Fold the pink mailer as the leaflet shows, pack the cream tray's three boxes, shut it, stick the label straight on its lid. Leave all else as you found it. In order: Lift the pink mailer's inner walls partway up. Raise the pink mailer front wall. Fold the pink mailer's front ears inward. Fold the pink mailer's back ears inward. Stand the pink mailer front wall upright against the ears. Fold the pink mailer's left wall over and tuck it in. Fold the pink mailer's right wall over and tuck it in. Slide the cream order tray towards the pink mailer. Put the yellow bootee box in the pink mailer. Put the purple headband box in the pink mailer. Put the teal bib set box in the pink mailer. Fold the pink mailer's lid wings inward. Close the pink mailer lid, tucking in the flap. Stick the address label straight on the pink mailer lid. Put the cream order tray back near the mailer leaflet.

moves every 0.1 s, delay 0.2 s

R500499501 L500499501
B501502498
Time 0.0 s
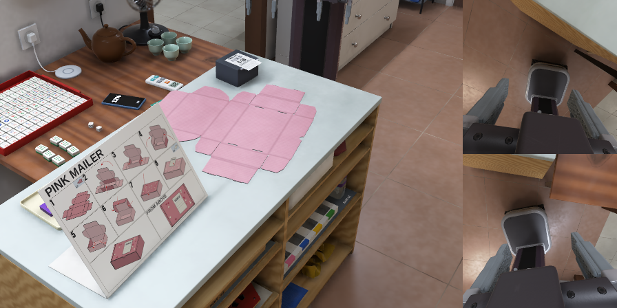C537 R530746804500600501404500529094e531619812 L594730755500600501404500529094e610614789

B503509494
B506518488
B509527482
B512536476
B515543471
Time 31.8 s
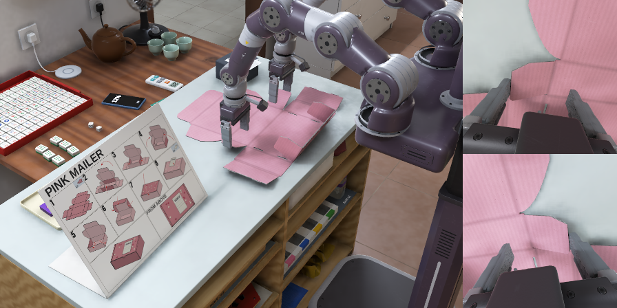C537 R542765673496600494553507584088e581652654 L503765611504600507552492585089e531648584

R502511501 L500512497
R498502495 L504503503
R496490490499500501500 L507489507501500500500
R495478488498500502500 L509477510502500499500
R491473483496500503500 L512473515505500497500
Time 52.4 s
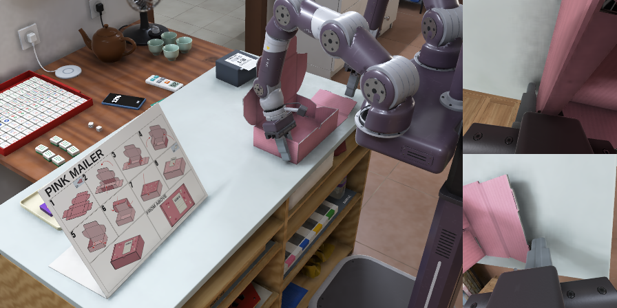C537 R602769679477593470557538573000e622649677 L544768593531590468561507579016e541651595

hold
R494498492495499504500
R487494485490499508500
R486484483492499507500
R487475481496500504516
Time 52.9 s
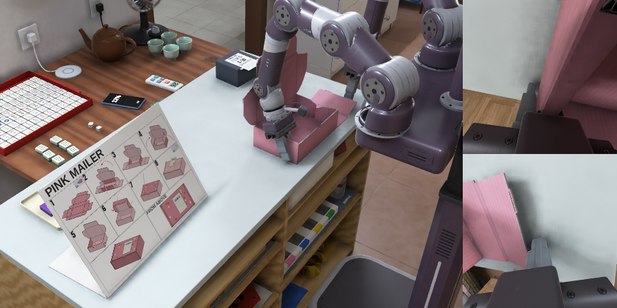C537 R600769676474590465555543572000e623651678 L544768593531590468561507579016e541651595

R486474480498500501500
R487476482499500500523
R485483481
R483490479500500500520
R483494478
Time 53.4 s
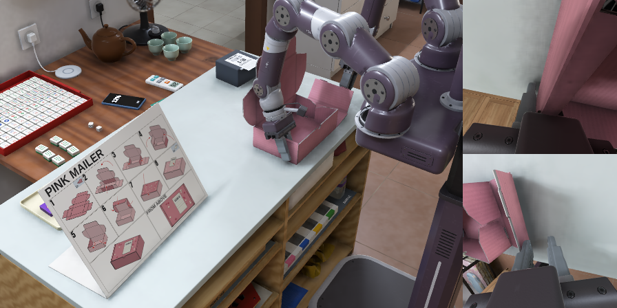C537 R593757667470587461552549569025e619640671 L544768593531590469561507579015e541651595

R484494479501500500519
R484494478501500499500
R483496478501500499512
R481498476
R481499476499500501500
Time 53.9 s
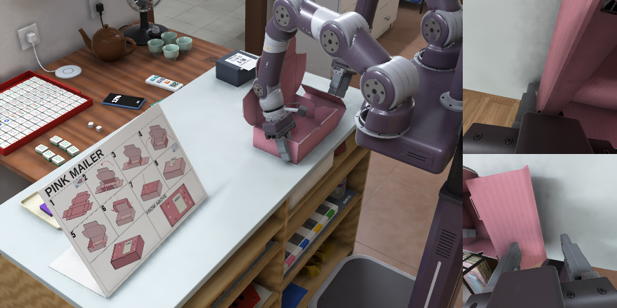C537 R584754655472588462553547570075e612636662 L544768593531590469561507579015e541651595

R488500485
hold
R500500499
hold
R500500498500500500486
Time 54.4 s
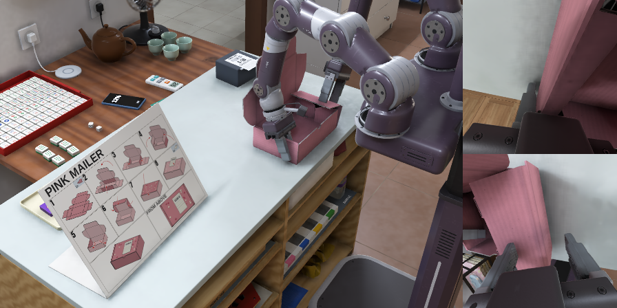C537 R579754649471588462553548570075e608636658 L544768593531590469561507579015e541651595

R494499491500499500500
R487498483501499499473
R485500481504499495500
R487504483507498490497
R493508488507496484500
